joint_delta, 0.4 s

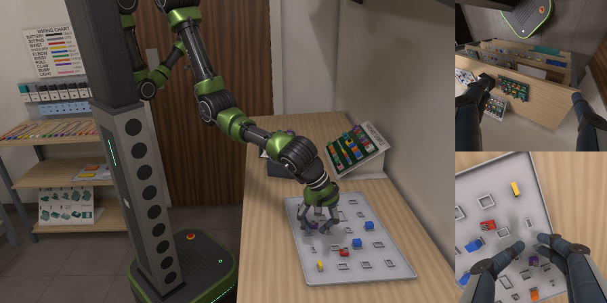R joints 93 18 70 24 -62 136, 85 -748 67, -4 10 -99, -57 81 10, 19, tips 0 -19 146, 12 18 147, -12 18 147. L joints 6 -3 130 0 -101 -132, 441 189 270, 0 -48 -88, 68 64 -36, 126, tips 0 75 145, 12 -74 147, -12 -74 147. Torso joints 754. Base. Camera -517 -1174 679, 54 71 -44, 76 -64 -10

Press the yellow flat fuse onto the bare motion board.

R537598344409620675500t500500500i500500500m500499500 L501500500500500499500 B500500500
